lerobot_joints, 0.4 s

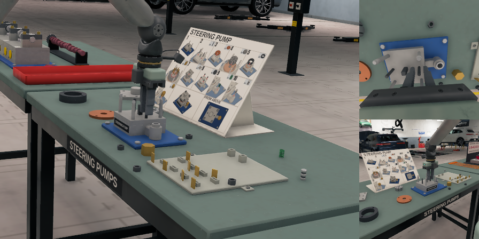R joints 4 31 4 101 -2 48 2, 560 -5 73, 0 1 -100, -2 -100 -1, 22. Torso joints 516. Base. Camera -196 -1389 460, 51 82 -25, 86 -51 7
{"j1.pos": 3.9, "j2.pos": 30.5, "j3.pos": 4.2, "j4.pos": 101.2, "j5.pos": -2.1, "j6.pos": 48.3, "j7.pos": 2.3, "grip.pos": 20, "t1.pos": 516.3, "forward.pos": 0.0, "left.pos": 0.0, "turn_left.pos": 0.0}

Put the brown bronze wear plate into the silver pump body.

{"j1.pos": 1.7, "j2.pos": 25.9, "j3.pos": 4.4, "j4.pos": 98.4, "j5.pos": -2.6, "j6.pos": 55.7, "j7.pos": 4.5, "grip.pos": 20, "t1.pos": 516.4, "forward.pos": 0.0, "left.pos": 0.0, "turn_left.pos": 0.0}
